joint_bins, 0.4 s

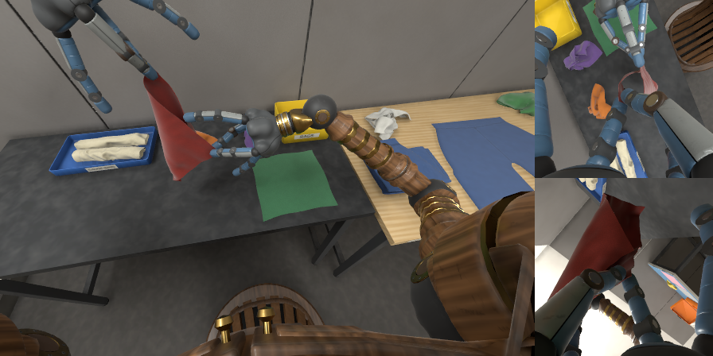R joints 56 54 -78 133 91 -55 -111, 519 55 237, 6 93 -35, -100 6 0, 0, tips 0 -9 181, 115 0 177, 2 7 183, -116 0 177. L joints 54 100 -56 109 -56 95 -94, 561 152 441, 0 -42 -91, -94 -31 14, 0, tips 0 8 180, 115 0 177, -2 -8 183, -116 0 177. Torso joints 264. Base. Head -10 54. Camera 108 -12 649, 58 -10 -81, -17 -99 0

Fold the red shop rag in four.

121 151 138 126 130 114 146 0 128 128 128 128 128 128 128 128 128 128 128 128 137 136 119 128 136 117 173 0 128 128 128 128 128 128 128 128 128 128 128 128 128 128 128 128 128 128
